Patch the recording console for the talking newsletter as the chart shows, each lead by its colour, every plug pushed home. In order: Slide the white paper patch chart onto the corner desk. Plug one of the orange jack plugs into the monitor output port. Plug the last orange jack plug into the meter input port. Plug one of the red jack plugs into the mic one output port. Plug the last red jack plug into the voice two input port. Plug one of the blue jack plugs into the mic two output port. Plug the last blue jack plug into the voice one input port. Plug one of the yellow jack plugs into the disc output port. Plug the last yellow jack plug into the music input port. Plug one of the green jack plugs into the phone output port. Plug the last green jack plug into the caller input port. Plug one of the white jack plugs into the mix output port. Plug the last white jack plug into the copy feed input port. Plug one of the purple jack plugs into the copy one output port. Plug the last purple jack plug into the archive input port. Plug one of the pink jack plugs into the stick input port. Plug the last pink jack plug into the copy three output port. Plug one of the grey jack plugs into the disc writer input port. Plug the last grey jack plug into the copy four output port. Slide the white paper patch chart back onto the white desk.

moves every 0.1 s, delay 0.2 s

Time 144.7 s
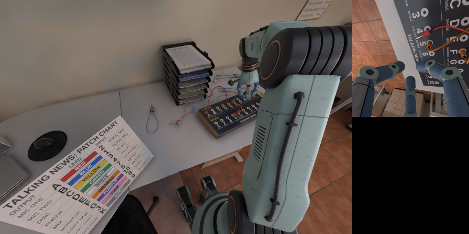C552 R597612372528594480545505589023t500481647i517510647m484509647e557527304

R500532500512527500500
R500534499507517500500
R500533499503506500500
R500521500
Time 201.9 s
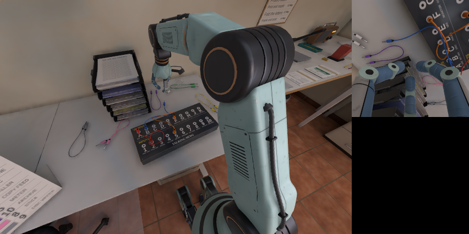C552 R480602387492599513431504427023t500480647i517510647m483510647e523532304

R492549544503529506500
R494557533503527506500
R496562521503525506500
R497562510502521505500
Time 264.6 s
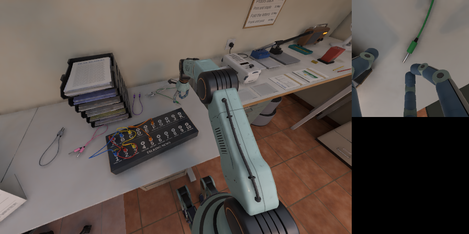C552 R508648414490599509569500572039t500435647i508504647m493504646e532559327

Rt500529500
Rt500516499
hold
hold
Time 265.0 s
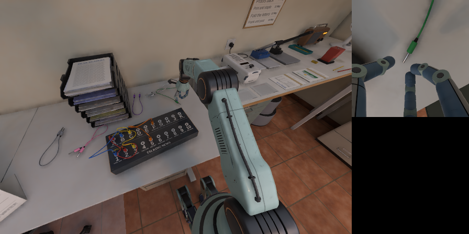C552 R508648414490599509569500572018t500467647i508504647m493504646e532559327

hold
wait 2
R494515508501500501500
R489530515502500502500
R489538515
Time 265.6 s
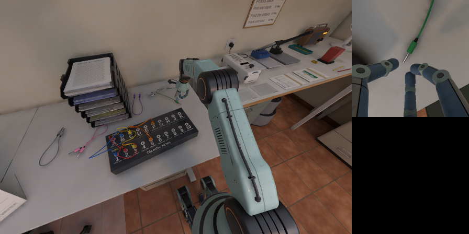C552 R507650416490599510569500572016t500470646i508504647m493504646e531561329

R491534510501500501500
R495521505
R499507502
Ri499500499m500501502
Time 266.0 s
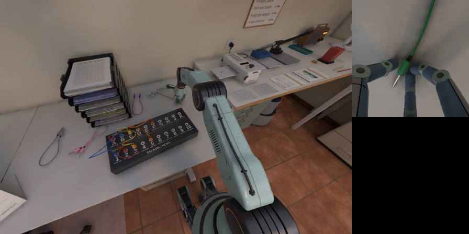C552 R503663420488599511569500572015t500470646i507504647m493503646e530574333

Rt500500501m499502503
Rt500504501i496498500m503499501
R500507500
R500508500t500506500
R500509501t500507499
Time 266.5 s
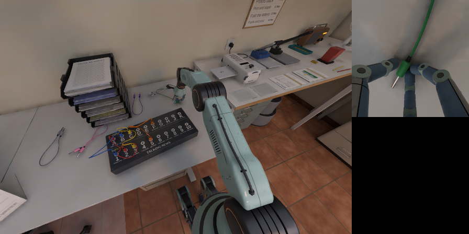C552 R503663420488599511569500572013t500471647i507504648m495502646e530574333

Rt500507499
Rt500502499i496499498
Rt500508497i488494493m510496495
Rt500514494i480490486m517492488
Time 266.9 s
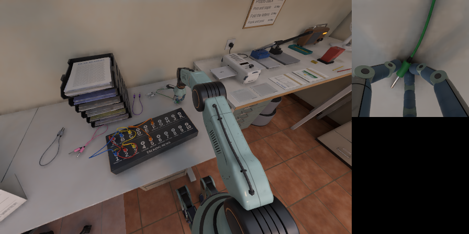C552 R503662421488599512569500572010t500475647i507503648m494501647e530574333

Rt500518492i475487482m522490484
hold
R500507499
R503501497i477488483m521490485
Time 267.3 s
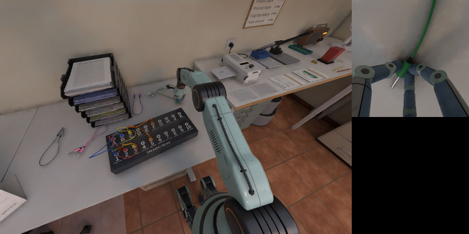C552 R503663421488599512569500572007t500477646i505502647m495501646e530574333

R506496494
R510493491
R513492489
R516495487t500513495i479490486m518491488
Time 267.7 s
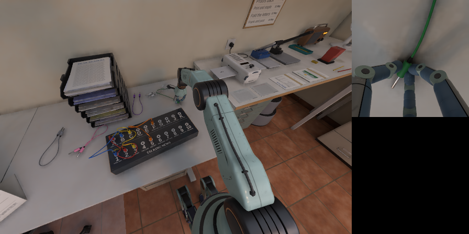C552 R506661418488599511569500572006t500477646i506501647m495501646e531569331

R518498486t500511496i482492489m515493490
R519500485
R518501485
R516502487
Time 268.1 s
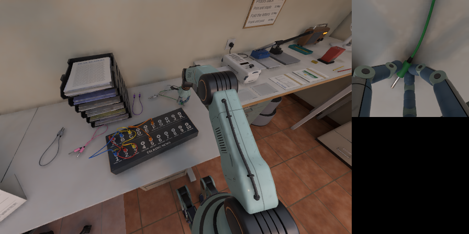C552 R513660412488599512569500572007t500477646i505502647m495501646e534559328

R514504489
R511506491
R507506494
hold
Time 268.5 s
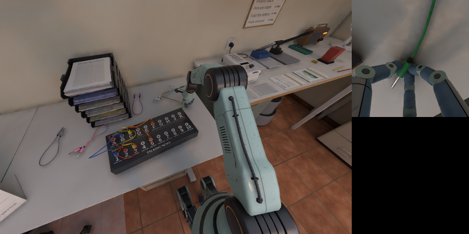C552 R519662407488599511569500572007t500477646i505502647m495501646e537555326

R501502499
Rt500513494i480490486m518492488
Rt500515493i478489484m520491486
Rt500496499i495499496m502501498
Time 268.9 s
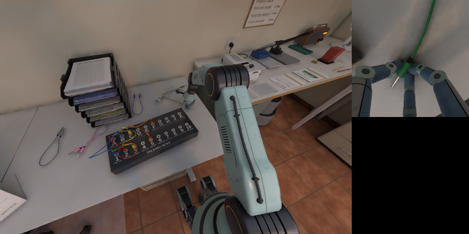C552 R520663407488599512569500572007t500477646i506502647m495501646e537554326

Rt500491500i501502500m498503501
Rt500491500
Rt500490500i501502500
Rt500498500m498504501
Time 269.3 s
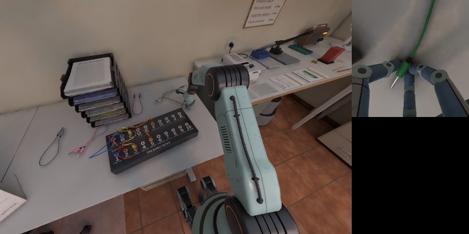C552 R520663407488599511569500572013t500470646i507503647m494501646e537554326

Rt500502501m497506502
Rt500505501m496508503
Rm495509504
Rt500506500m495508504
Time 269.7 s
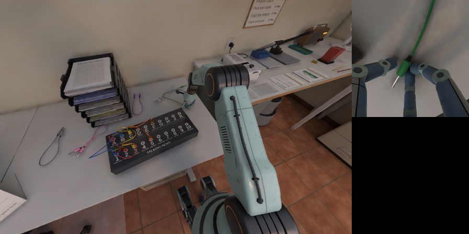C552 R520663407488599511569500572016t500468646i508504647m494504646e537554326

Rt500507499
Rt500504499m495506503
Rt500499500m495505504
Rt500496500m494503503
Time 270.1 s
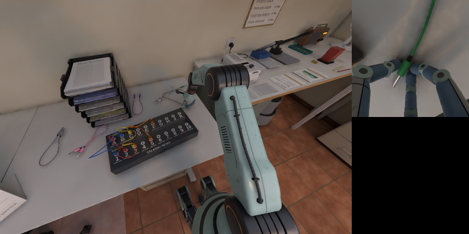C552 R520662407488599511569500572012t500475646i508504647m494505646e537554326

Rm494502503
Rt500498500
R501501500m493501503
R501498499
R501493499m493501503
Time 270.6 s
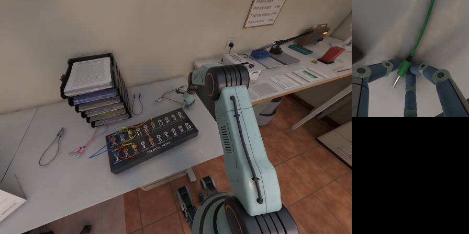C552 R520662407488599511569500572015t500471646i508504647m493504646e537554326

R501488499m496501501
R501486499499500499500m503500499
R501487499497500497500t500499501m505499498
R499489500494500494500m505499498
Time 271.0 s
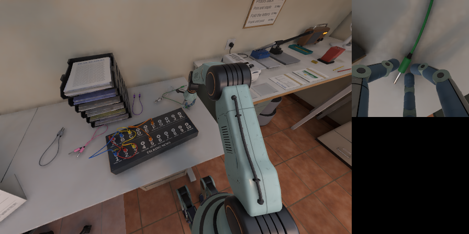C552 R521659406488599511569500572019t500471646i508504647m487505649e537552324

R498488500491500491500
R498486500490500489500
R499486500489500489500
R499486500490500489500
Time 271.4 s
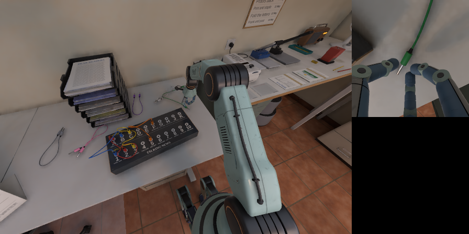C552 R521653406498600501569500572016t500470647i508504647m492504647e534556326

R498488500491500490500
R499491500493500493500
R499496500496500496500
hold
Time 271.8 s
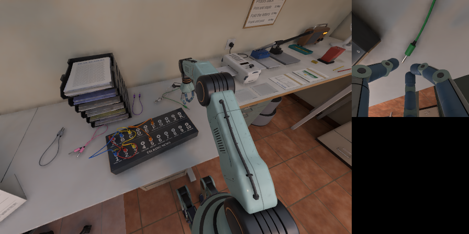C552 R521647405513598487569500572016t500470647i508504647m492504647e531567331

hold
hold
R497517504499500499500
R495533508498499499500
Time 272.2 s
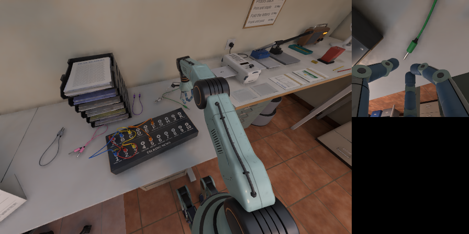C552 R521647405516598485569500572016t500470647i508504647m492504647e530569331

R497541506498499499500
R500538502499499499500
R501523500
hold
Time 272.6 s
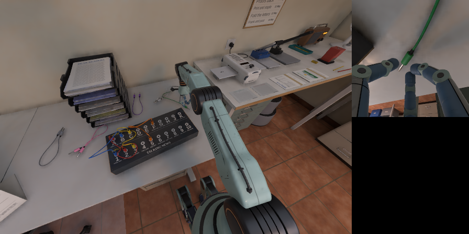C552 R519660407517597483569501573016t500470647i508504647m492504647e529585335

Rt500499500
hold
Rt500505500i498499501m505498500
R500507500t500505500
R500509501
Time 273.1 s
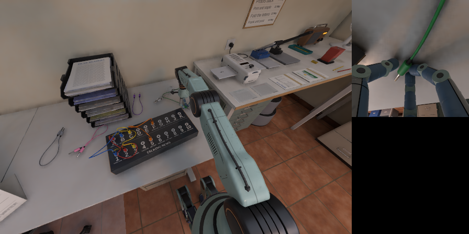C552 R519663407517597483568501573015t500470646i506503646m492504647e529585335

Rt500506500
Rt500505500
Rt500506500m505499498
Rt500506500
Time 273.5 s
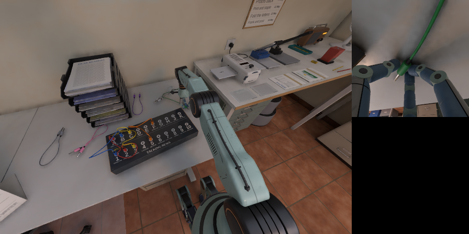C552 R519663408517597483568501573011t500473647i504502646m492503649e529586336

Rt500507499
Rt500507499
Rt500507499
R502508501t500505498i496497498m509496495
